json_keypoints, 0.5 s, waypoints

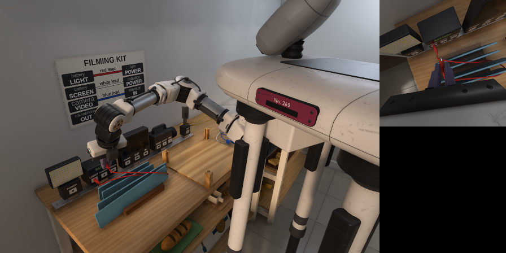R 438 493 158, 41 11 -91, 27 -96 0, 10. Base. Camera -280 520 606, 82 -40 -42, -43 -90 1
{"arm": {"points": [389.6, 479.9, 267.0, 434.2, 507.4, 158.0, 442.2, 478.6, 158.1]}, "base": [0.0, 0.0, 0.000]}

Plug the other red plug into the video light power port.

{"arm": {"points": [400.9, 541.7, 229.9, 442.9, 572.2, 121.2, 451.2, 553.8, 121.1]}, "base": [0.0, -0.3, 0.000]}
